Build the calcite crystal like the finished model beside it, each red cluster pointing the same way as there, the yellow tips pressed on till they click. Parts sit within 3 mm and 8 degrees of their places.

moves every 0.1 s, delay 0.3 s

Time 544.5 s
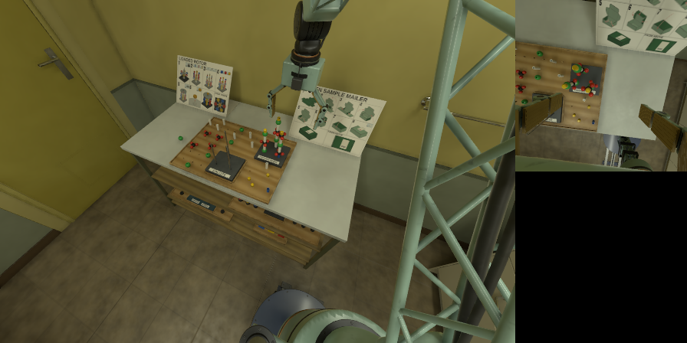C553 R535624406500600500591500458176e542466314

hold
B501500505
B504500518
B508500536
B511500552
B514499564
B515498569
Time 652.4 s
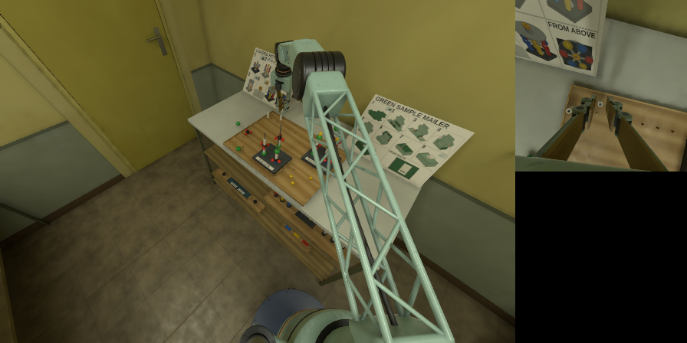C553 R537674501509599511578500438027e538563377

R500519501
R500516500
R500511499
R500507500
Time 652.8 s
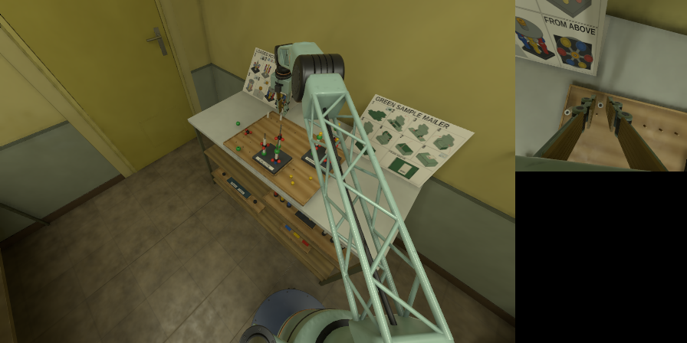C553 R537677501509599511578500438027e538565377

hold
hold
R500500500500500500483
hold
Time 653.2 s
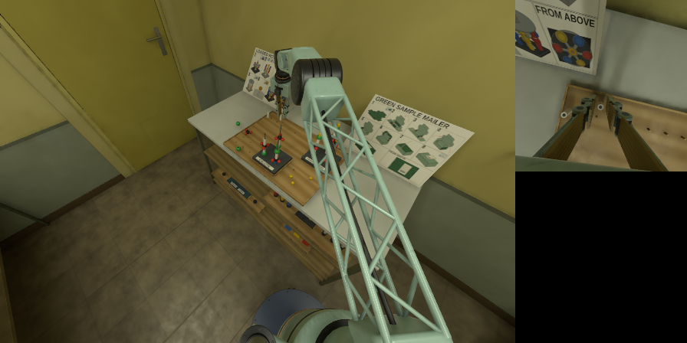C553 R537682501509599511578500438027e538567378

hold
hold
hold
hold
R500498500
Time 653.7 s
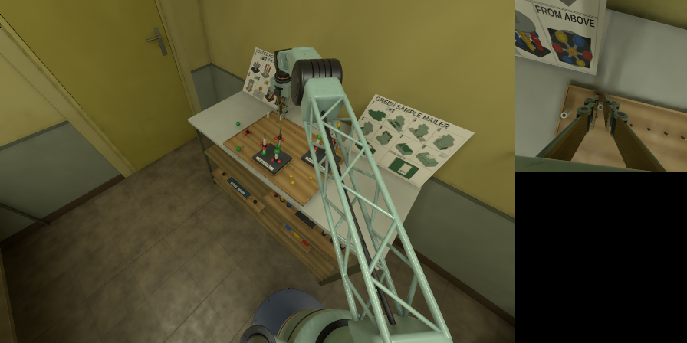C553 R537682501509599511578500438013e538568378

R500489500
R500478499
R500462498
R499453495
R498446490
R498447485
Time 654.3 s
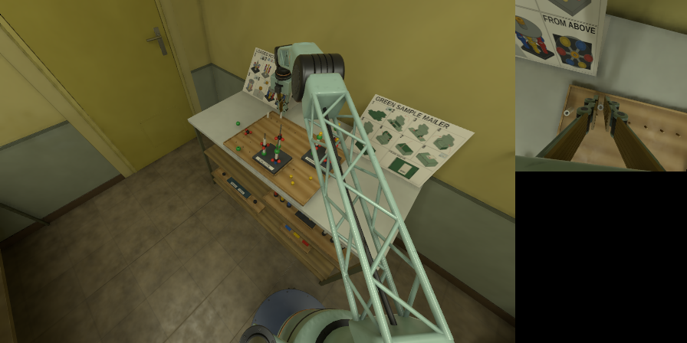C553 R537676501509599511578500438013e538564377

R497449478
R496452472
R495455466
R494460462
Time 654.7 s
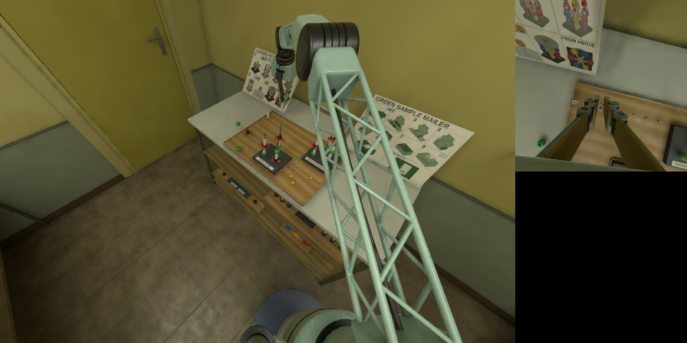C553 R537655496509599512578501438013e538547373

R494466457
R493470453
R492475450
R491479448
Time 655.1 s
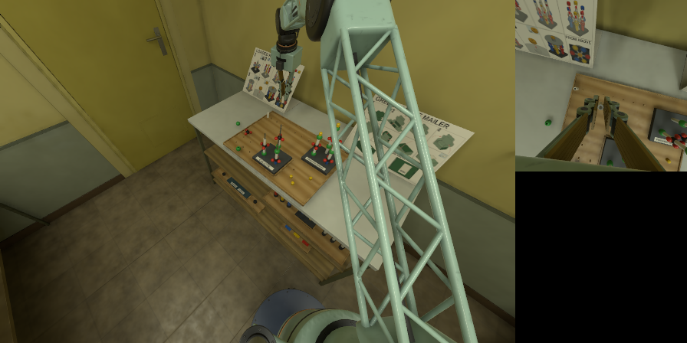C553 R534637482509599513578501438013e537521361

R492484447
R492487447
R492489446
R491492445
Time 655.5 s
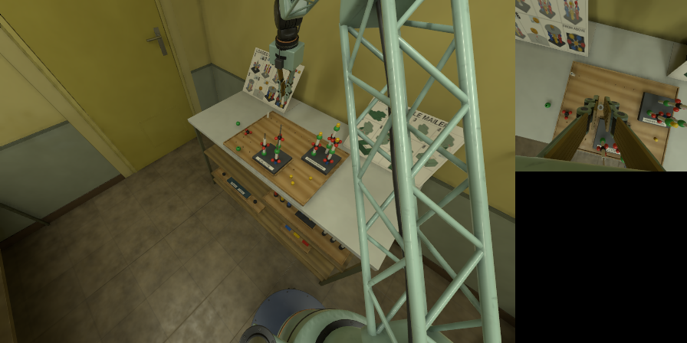C553 R531627459509599513578501438013e536493342

R491495445
R491497445
R492499445
R491501445
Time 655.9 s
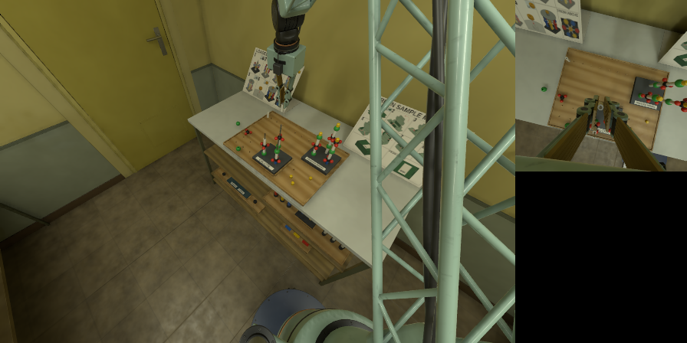C553 R528623440509599513578501438013e535480331

R491505448
R492510453
R495516465
R496519477
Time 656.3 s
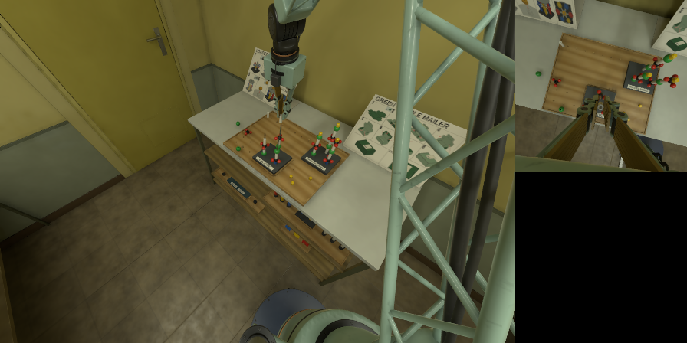C553 R524623417509599513578501438013e533468316

R498517490
R499511497
R500506500
hold
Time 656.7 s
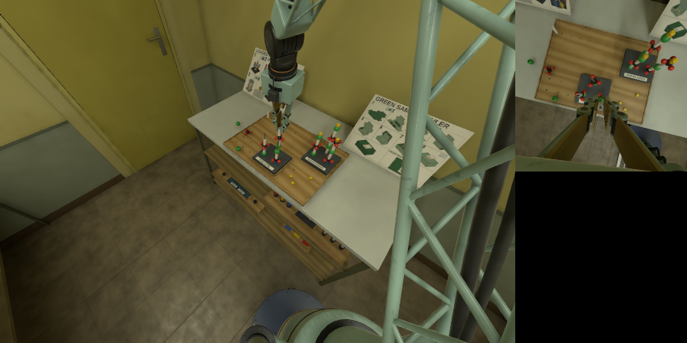C553 R522629404509599512578500438013e532464310

R500500500
hold
R500501500
R500505500
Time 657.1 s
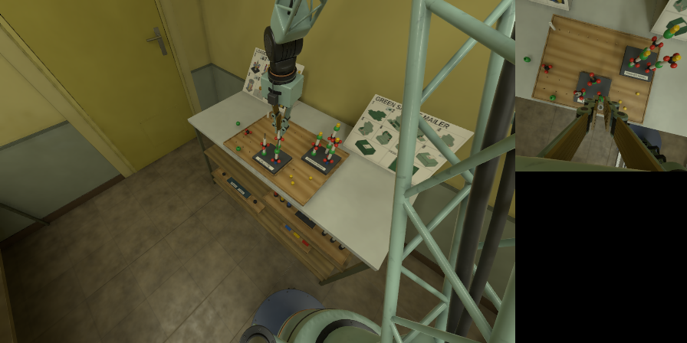C553 R522631404509599510578500438013e531466312

R500509500
R500512500
R500514500
R500522500
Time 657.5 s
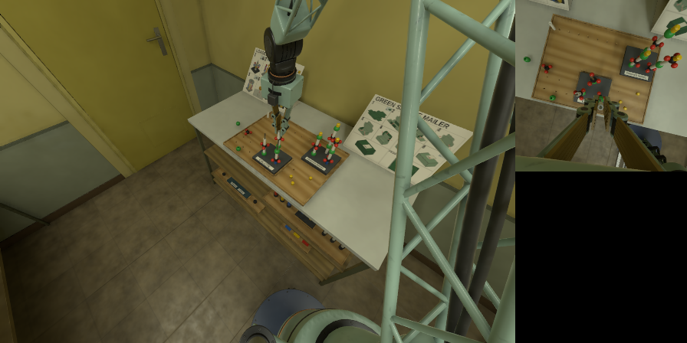C553 R522632404509599510578500438013e531466312

R500530500
R500533500
R500527500
R500517500
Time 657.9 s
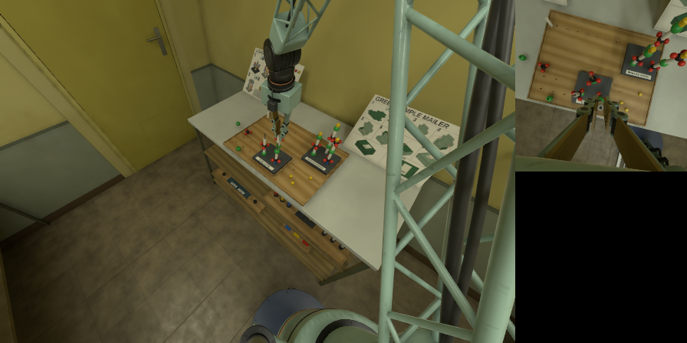C553 R522640404509599510578499438013e531469316

R500509500501500500513
R500503499
hold
hold
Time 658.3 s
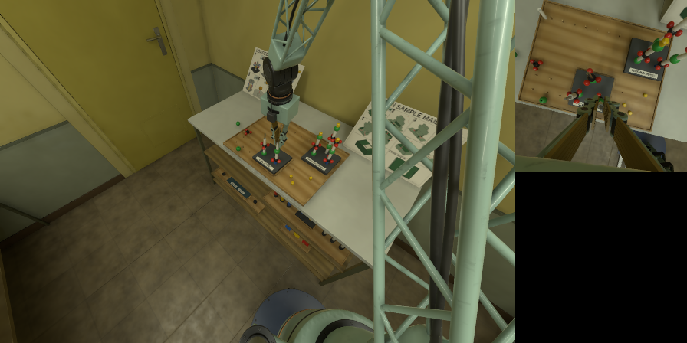C553 R522650404509599510578500438013e529474322

hold
hold
R500490500
R500478500
R499462501
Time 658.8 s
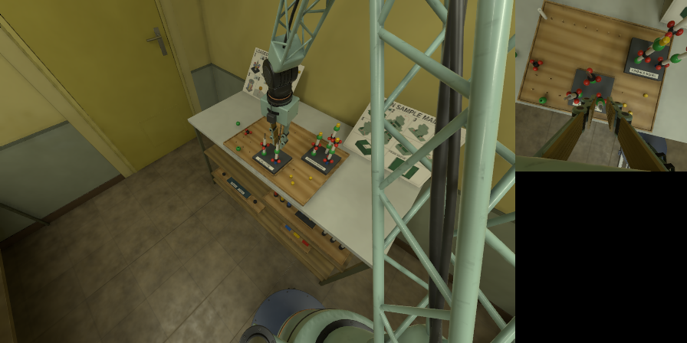C553 R522650404509599511578500438026e529474322

R495455503500500501513
R481462511499500501500
R466474520498500501500
R454491527497500501500
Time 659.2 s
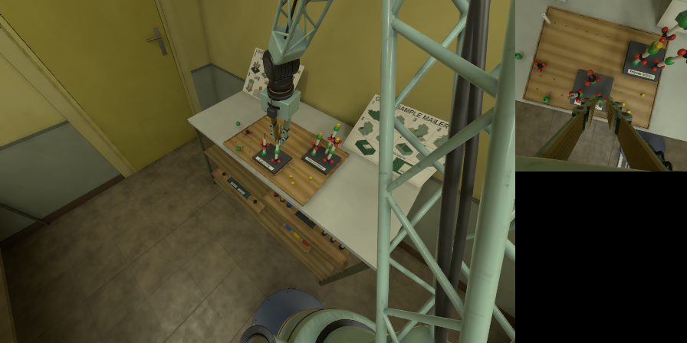C553 R522642404509599511578500438026e530470318

R451500527497500501500
R452508527497500502500
R451513528498500503500
R454518527498500503500
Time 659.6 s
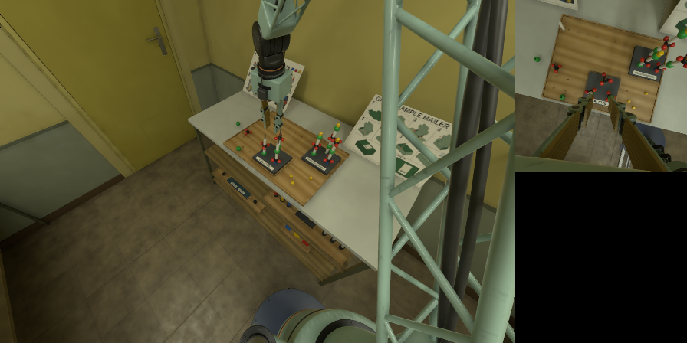C553 R511630411507599509578500438039e526469316

R455523525499500503500
R459533523499500504500
R464538520499500504500
R471545517499500504500
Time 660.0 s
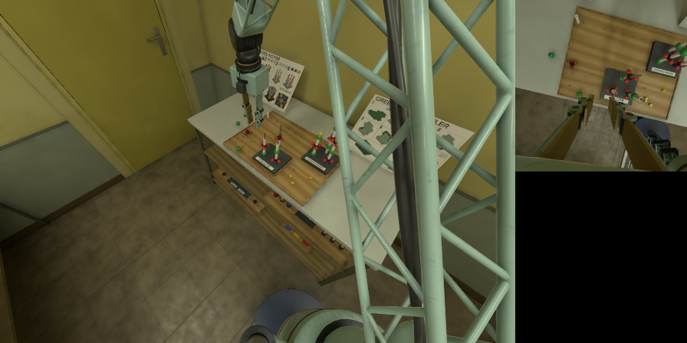C553 R492634422506600504578498437039e515481327

R476550513499500504500
R484551509
R489549506
R494542503501499502500
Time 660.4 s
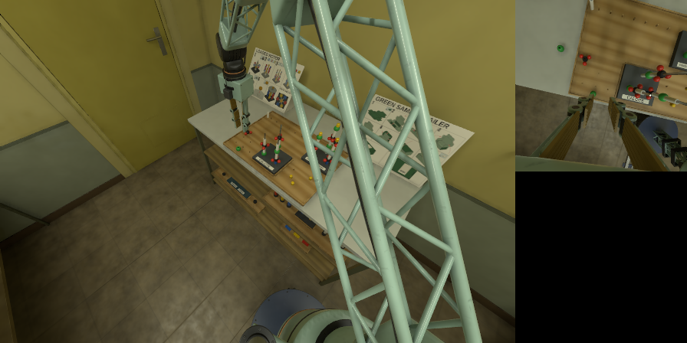C553 R477648430503600500578498437039e507496338

R498533501
R500521501
R500512500
R500505500
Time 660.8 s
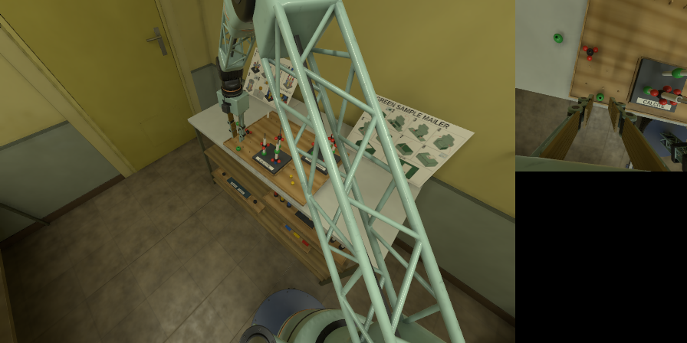C553 R472668432501600499578498438039e503509347

hold
hold
hold
R500511499
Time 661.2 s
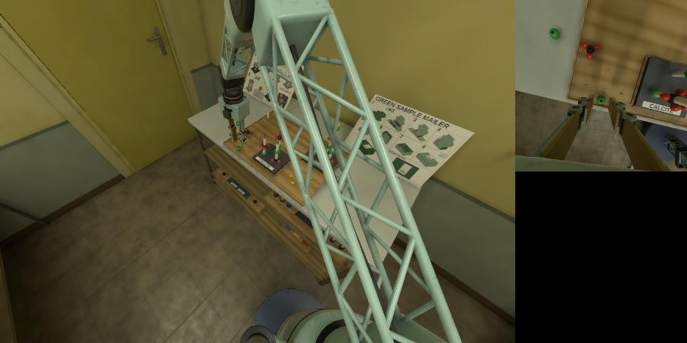C553 R472674433500600499578500438039e502513349

R500521499
R500529500
R500525500
R500517500
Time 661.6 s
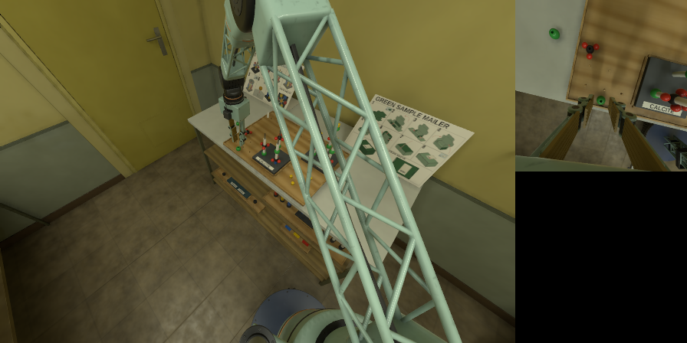C553 R472675433500600500578500438039e502513349

R500510500
R500504500
hold
hold
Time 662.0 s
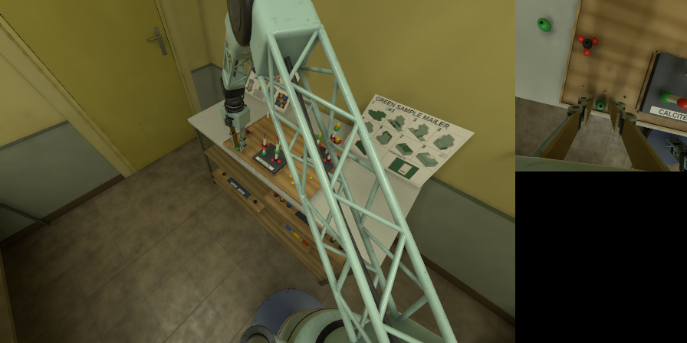C553 R472685432500600499578500438039e501519352

R500499500500500500483
hold
hold
hold
hold
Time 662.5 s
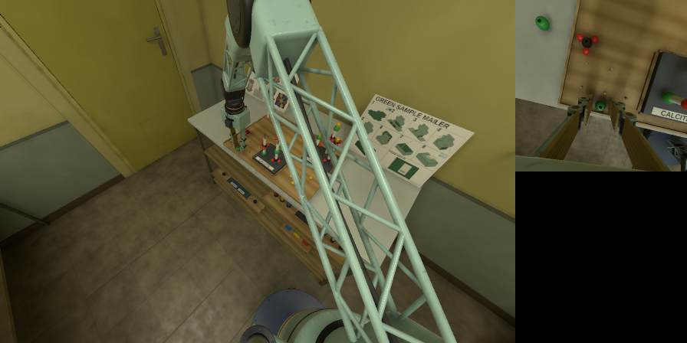C553 R472686432500600500578500438039e501520353

hold
R500499500
R500491500
R500480500
R501465499
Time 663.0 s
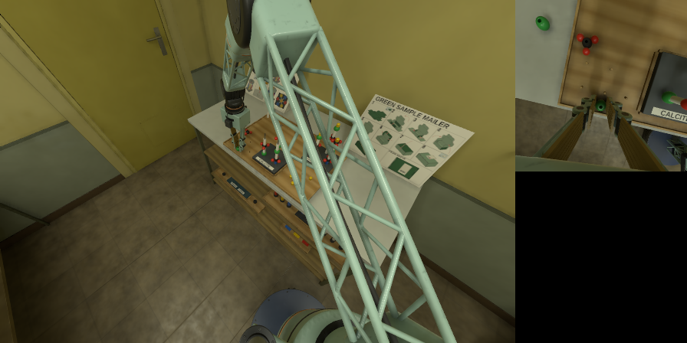C553 R472686433500600500578500438026e501520353

R502455499
R505449499
R508448497
R513451495
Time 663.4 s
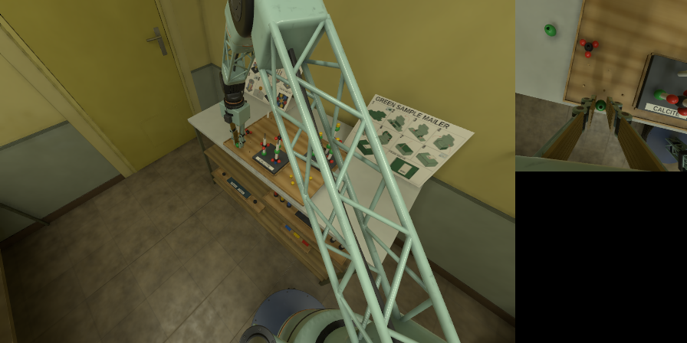C553 R472676432500600500578501438026e502514350

R518451493
R525456491
R531460489
R539469486
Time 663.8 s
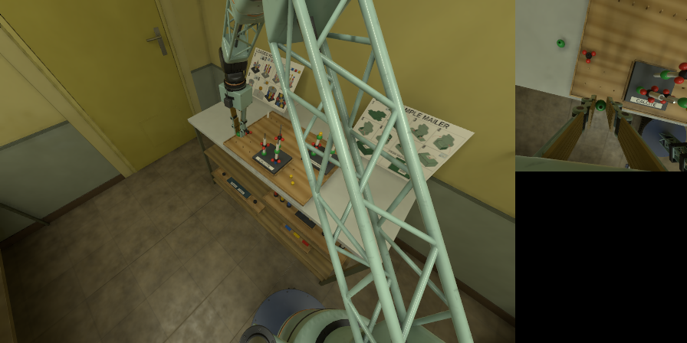C553 R476655431500600501578501438026e506501342

R543477483
R545487483
R542494484
R535501487
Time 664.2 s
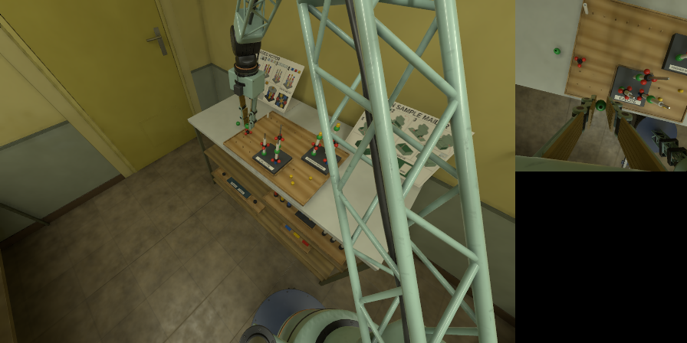C553 R489640426499600501578501438026e515488334

R527505490
R515507495
R506507498
hold
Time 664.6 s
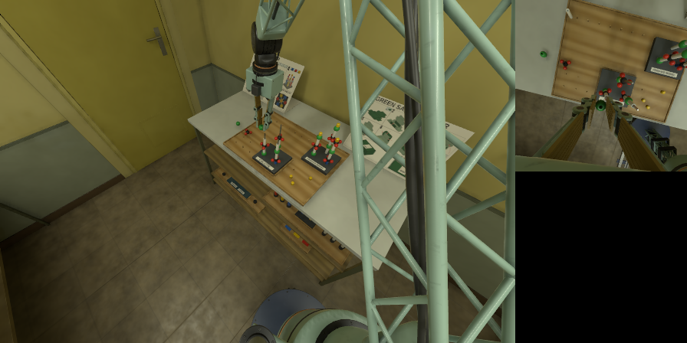C553 R506638419499600500578501438026e526480329

hold
R500500500
hold
R500501500
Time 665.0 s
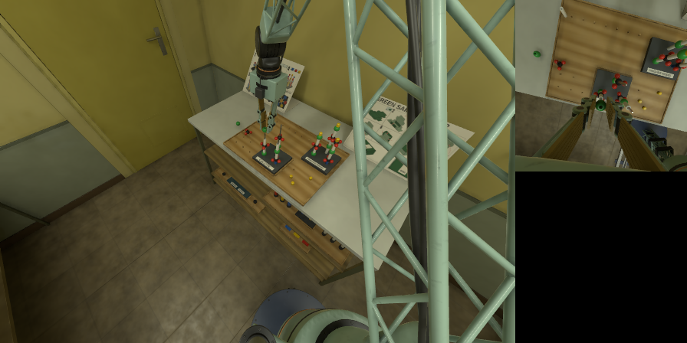C553 R508640419500600499578500438026e527481329

R500505500
R500509500
R500512500
R500512500
R500516500
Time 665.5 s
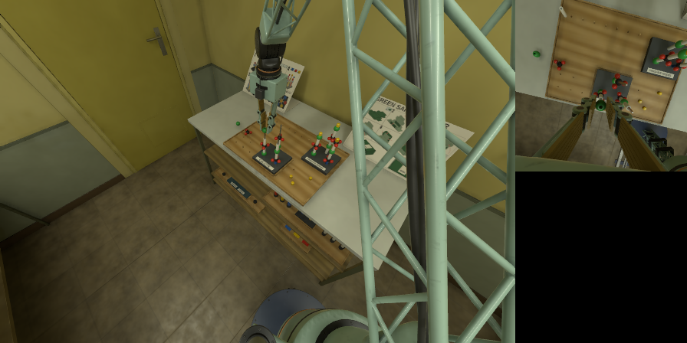C553 R508641419500600500578500438026e526481330

R500519500
R500516500501500500500
R500510500501500500513
hold
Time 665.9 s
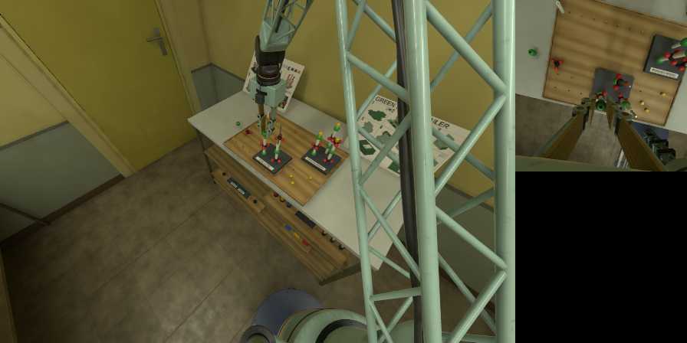C553 R508647419500600499578500438026e526484332

hold
hold
hold
hold
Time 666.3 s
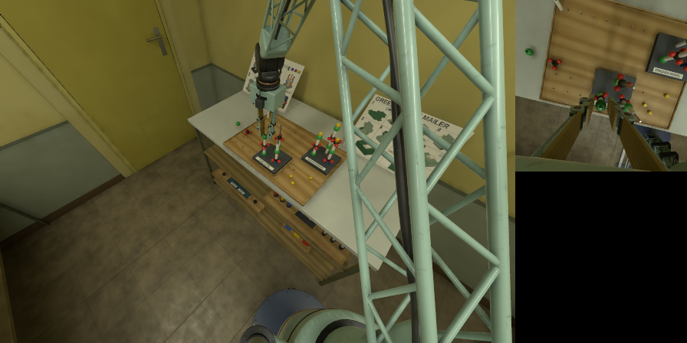C553 R508651419500600500578500438039e525486334

R500489500
R500477502500500500487
R501464513
R502462526501499499500
R504470542502498498500
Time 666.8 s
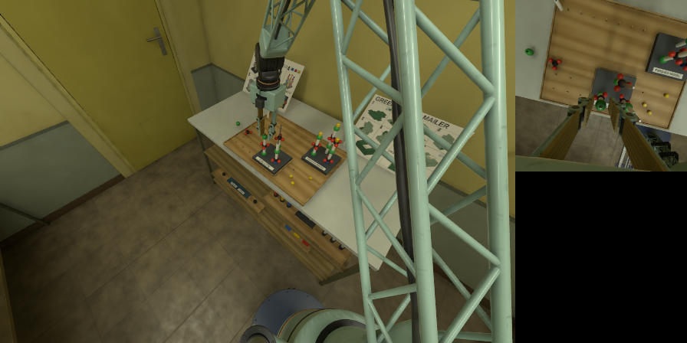C553 R508650419500600500578500438039e526485333

R505482552502497497500
R506496559503496497500
R505502560504496497500
R506504560506496498500
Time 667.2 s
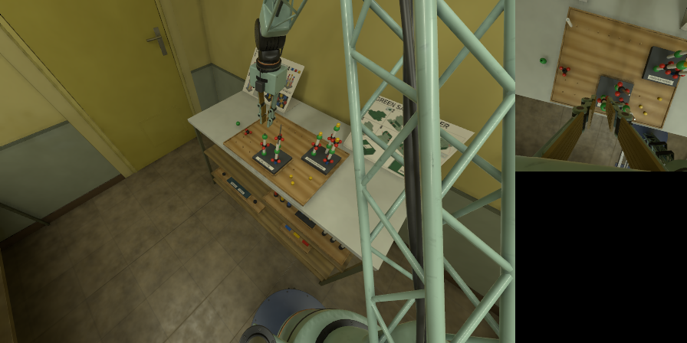C553 R508635428501600502579500439026e527483332

R505506560506496498500
R506508559506496497500
R505510560507496497500
R505515560507496497500
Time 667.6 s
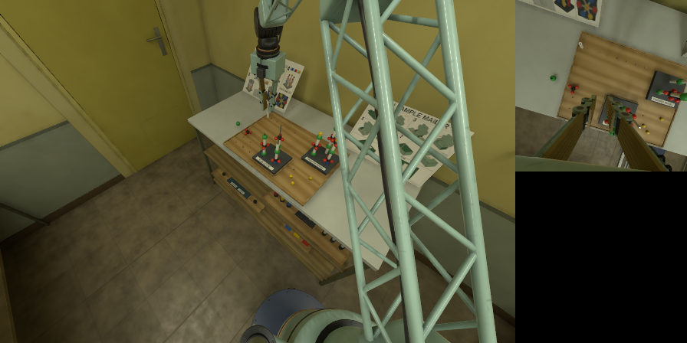C553 R511634452504600505582499443026e526497344

R506518558507496498500
R505523556507496498500
R506528554507496497500
R505535550507496497500
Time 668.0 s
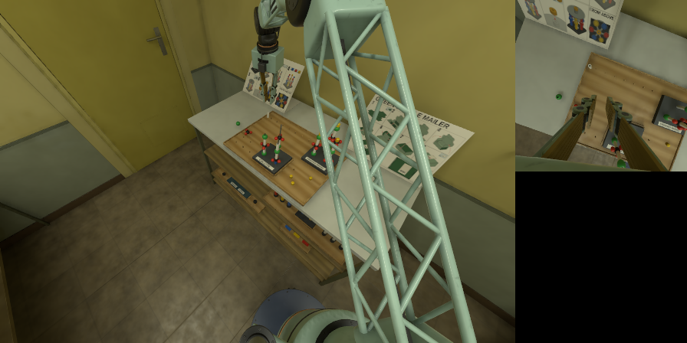C553 R513637475507599510585499448026e526515357

R504542545507497498500
R503547536507497498500
R502550527
R501545516
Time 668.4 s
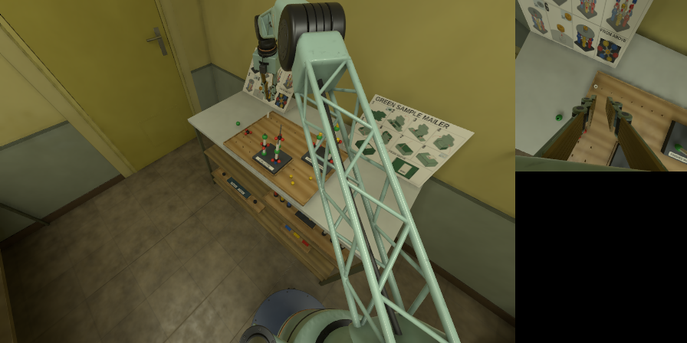C553 R515648496510598515588498453026e525541369

R500536509
R499523504503499500500
R499515501
R500506501
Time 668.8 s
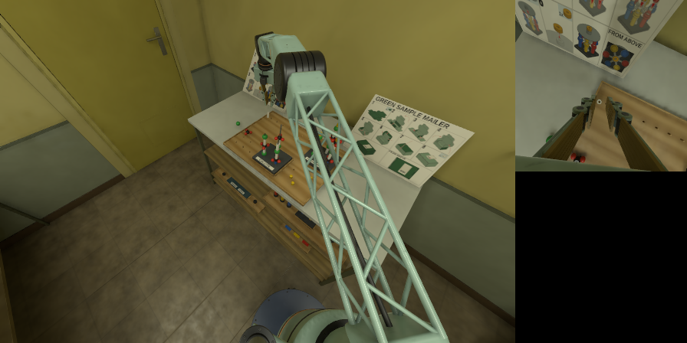C553 R516666507511598519589499455026e525564376

hold
hold
hold
R500508500
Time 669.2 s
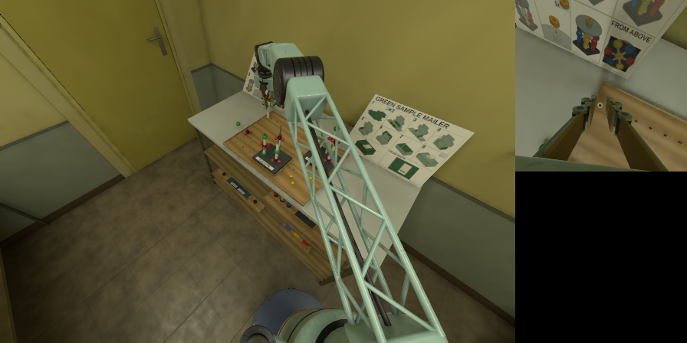C553 R516673508511597521589500455026e525565376

R500515500
R500520500
R500516500
R500510500
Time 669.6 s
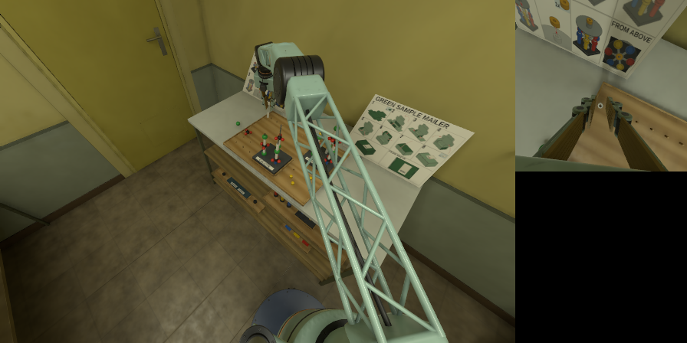C553 R516674508511597521590500455026e525566376

R500506500
hold
hold
R500500500500500500483
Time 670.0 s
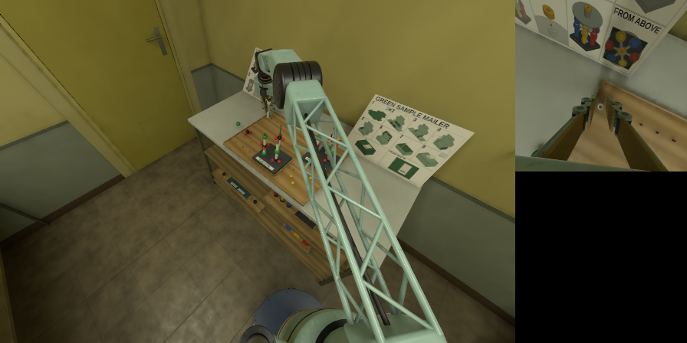C553 R516681508511597521589500455026e525569377

hold
hold
hold
hold
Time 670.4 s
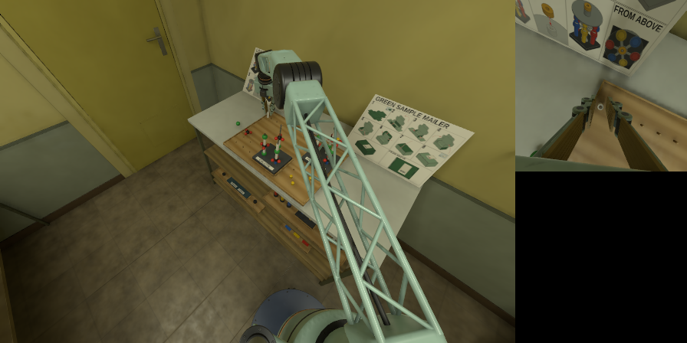C553 R516681508511597521589500455026e525569377

hold
R500498500
R500488500
R500476500
R500459497
R500449494
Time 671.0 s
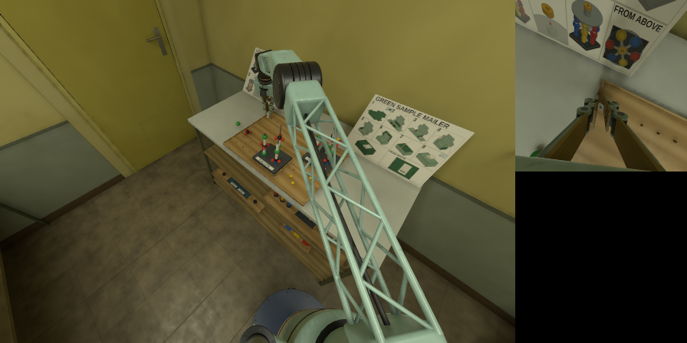C553 R516681508511597521589500455013e525569377

R501442489
R502443484
R503446476
R504449470
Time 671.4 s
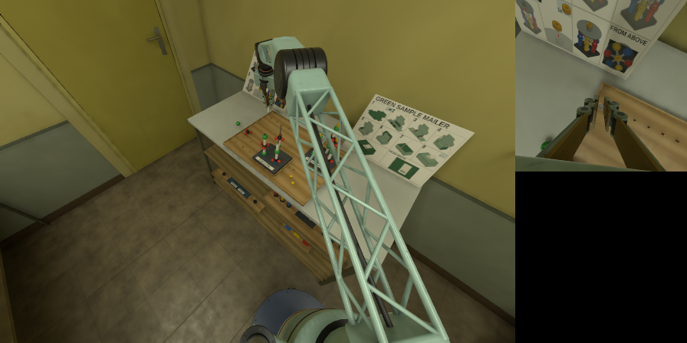C553 R516667507511597522590500455013e525558374

R504454463
R505461459
R506467454
R507471450
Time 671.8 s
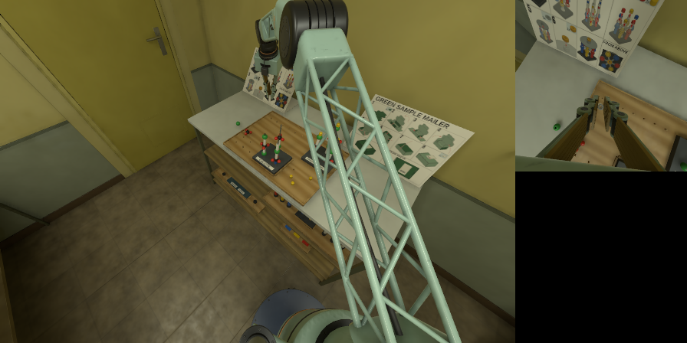C553 R517645498511597523590501456013e526533366

R507476446
R507481444
R507487443
R507490442
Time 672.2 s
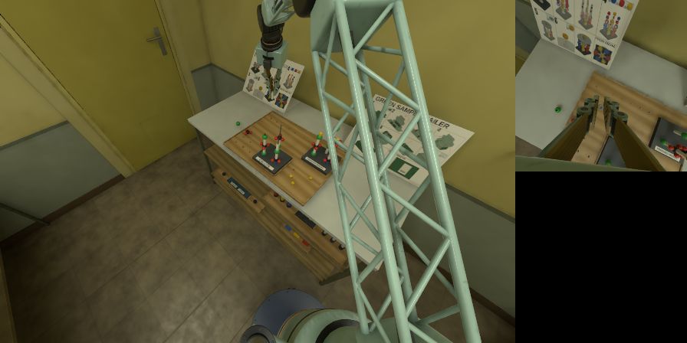C553 R519630480511596524590501456013e528506351

R507494442
R508496442
R508499443
R507501445
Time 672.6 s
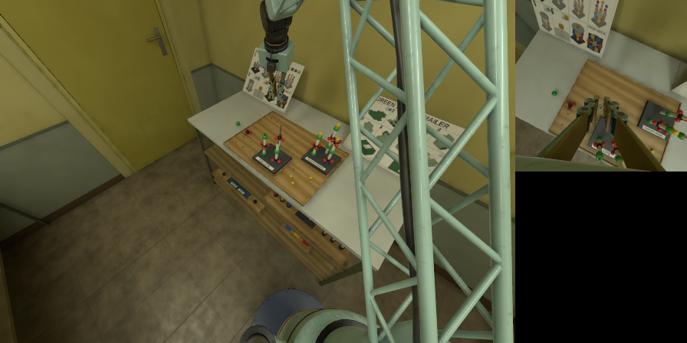C553 R522624457511596524590501456013e530485334

R506502453
R505504464
R503506479
R502508490
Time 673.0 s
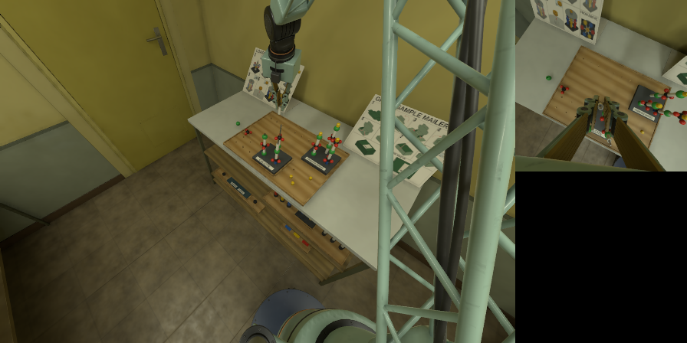C553 R525623431510596524590501456013e532469317

R501506498
hold
hold
hold
